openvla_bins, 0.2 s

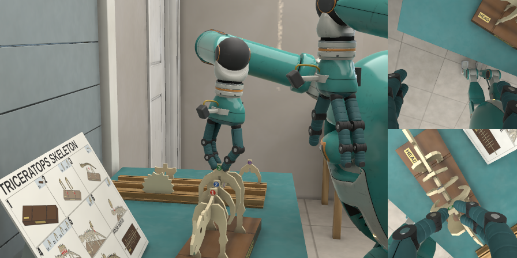R 60 72 1122, -9 97 20, -71 -21 67, 10, tips 0 -13 146, 12 10 148, -12 19 147. L 231 30 860, 1 98 19, -18 -19 97, 126, tips 0 75 145, 12 -74 147, -12 -74 147. Base. Camera 485, 0 -98 -18

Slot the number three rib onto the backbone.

128 136 130 128 128 128 0 128 128 128 128 128 128 128 128 128 128 128 128 128 128 128 255 128 128 128 128 128 128 128 128 128 128 128 128
